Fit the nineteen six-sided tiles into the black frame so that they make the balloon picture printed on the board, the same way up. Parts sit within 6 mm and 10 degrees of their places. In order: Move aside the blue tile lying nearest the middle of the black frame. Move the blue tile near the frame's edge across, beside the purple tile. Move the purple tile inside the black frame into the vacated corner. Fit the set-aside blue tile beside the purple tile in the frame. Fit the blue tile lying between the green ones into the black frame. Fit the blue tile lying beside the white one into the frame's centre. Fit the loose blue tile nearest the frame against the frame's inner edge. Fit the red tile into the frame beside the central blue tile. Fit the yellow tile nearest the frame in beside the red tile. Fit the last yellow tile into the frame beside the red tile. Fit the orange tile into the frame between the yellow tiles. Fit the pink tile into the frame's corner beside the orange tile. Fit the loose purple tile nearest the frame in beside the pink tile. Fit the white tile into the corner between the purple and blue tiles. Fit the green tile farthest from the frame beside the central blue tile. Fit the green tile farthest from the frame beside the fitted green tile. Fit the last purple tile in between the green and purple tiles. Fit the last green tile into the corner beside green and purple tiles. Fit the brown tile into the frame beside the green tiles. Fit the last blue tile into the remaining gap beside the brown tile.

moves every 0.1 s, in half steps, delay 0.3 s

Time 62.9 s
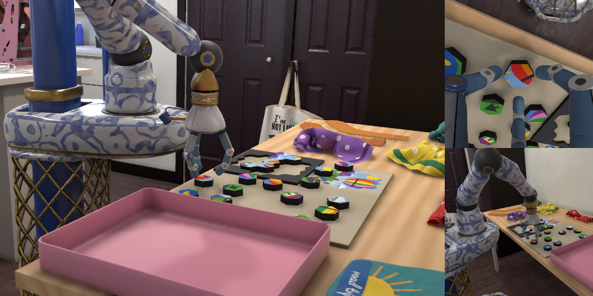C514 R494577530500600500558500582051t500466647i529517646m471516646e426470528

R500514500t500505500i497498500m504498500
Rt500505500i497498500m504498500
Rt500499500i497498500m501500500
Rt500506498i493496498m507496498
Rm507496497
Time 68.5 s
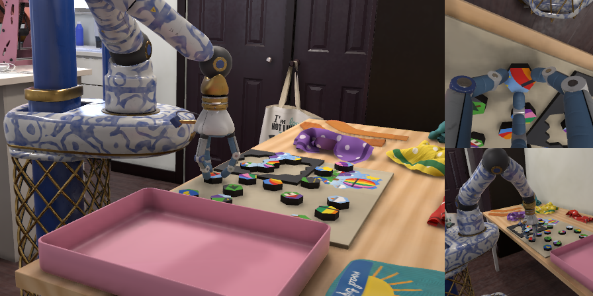C514 R500580536500600500559500581035t500476647i523513647m479512647e434471526

R500500500t500504498i492496497m506496497
R500492500t500505498i491495497m507496497
R500480500t500506497i490495496m508495496
R501468502500498500500t500507497i489494495m510495496
R509466507500488500500t500508497i488493495m511494495
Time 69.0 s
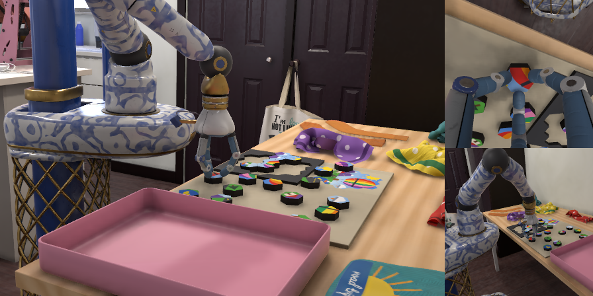C514 R500580536500600500558500581027t500480645i520511646m481511645e434470526

R520472516500472500500t500509496i487493494m512493494
R536482527500452500500t500510496i486492493m513493494
R550492535500434500500t500511495i485492492m514492493
R557498541500424500500t500512495i484491492m515492493
R558500544500420500500i483491491m516491492e558534479
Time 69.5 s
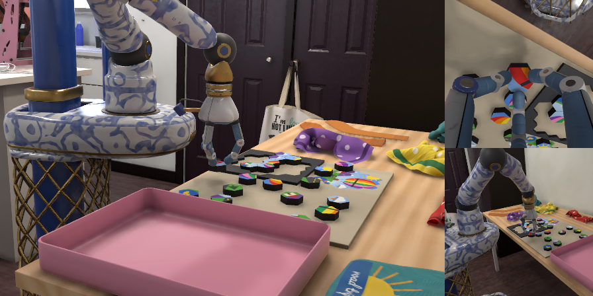C514 R503573538500600500546500589027t500480646i520511646m481511645e433468528

R558500544500420500500t500513494i482490490m517491491e559536481
R560500544499418498500t500514493i481489489m518490490
R560500544499420498500t500515493i480489489m519489490
R560500546500420500500t500516492i479488488m520489488
R560500544500418500500t500517492i478488487m521488488
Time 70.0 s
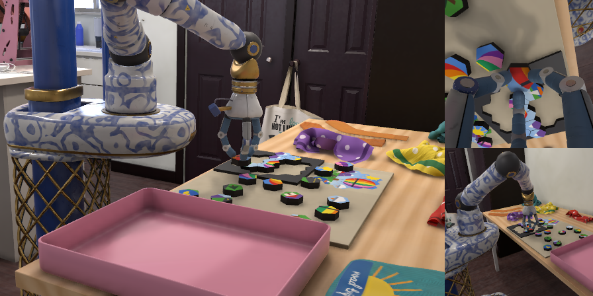C514 R518572549499600500477500597027t500481646i520511646m481511646e447475523

R558500544501420498500t500517491i477487486m522488487
R558500544499420498500t500518490i476487485m523487486
R558504544499418498500t500519490i475486485m524487485e568520517
R555508541501424498500t500520490i474485484m525486485e564508524
R550508537501430498500t500520489i473485483m525485483
